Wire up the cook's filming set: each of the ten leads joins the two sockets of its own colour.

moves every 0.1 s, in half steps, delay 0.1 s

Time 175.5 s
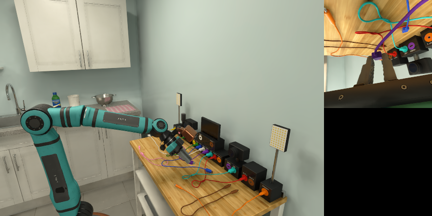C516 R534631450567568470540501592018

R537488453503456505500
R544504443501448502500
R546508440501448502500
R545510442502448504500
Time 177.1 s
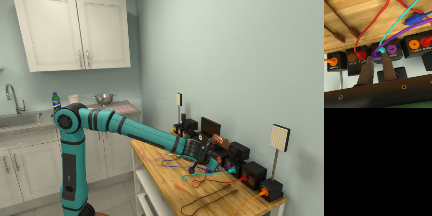C516 R572639446570564533458500591018

R544546577
R532542542
R519530522
R509514509
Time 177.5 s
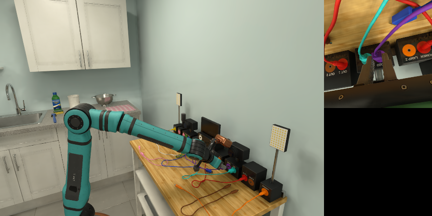C516 R580647458570563533457500590018

hold
hold
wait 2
R502496504
R507494505
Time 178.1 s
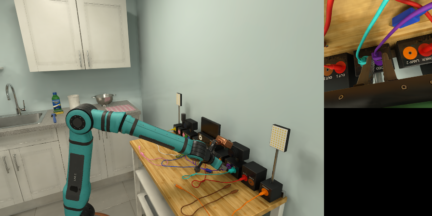C516 R581648459570563533457500590018

R512494507
R515494508
R516496510
R516496510
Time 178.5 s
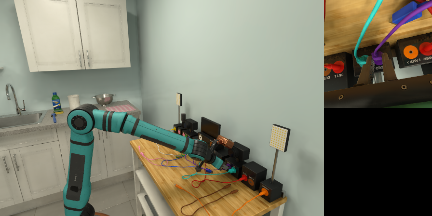C516 R583648460570564533457500590018

R519496511
R522496514
hold
R519496511
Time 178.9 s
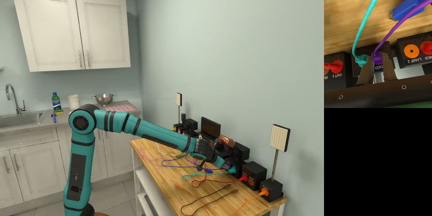C516 R584648460569565533457500590018

hold
hold
R504496503
R496496500
R495496498
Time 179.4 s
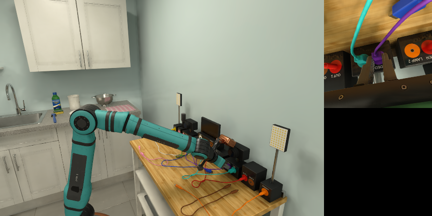C516 R585648461569565532457500591018

hold
R496496500
hold
hold
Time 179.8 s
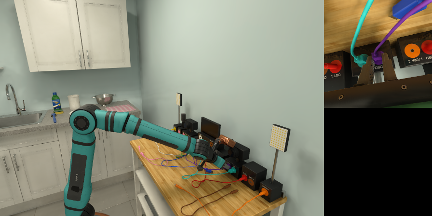C516 R585648461570564533458500591018

R496496502500500500510
R498496501500500500508
hold
hold
hold
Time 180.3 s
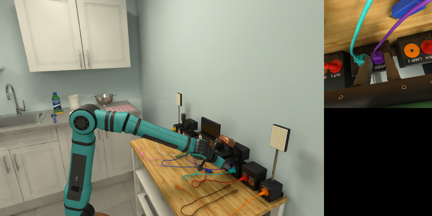C516 R585648461570564533458500591026

R498498501
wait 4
R489474496498500505500
R480448492494500512500
R470424488491502518500
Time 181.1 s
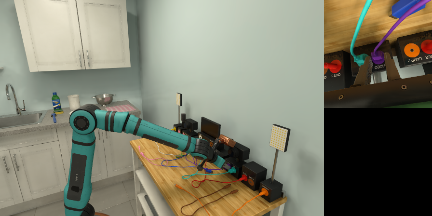C516 R584647461569565533458500591026

R464416486490506520500
R458434491491520518500
R453458500494536512500
R447484510497550508500
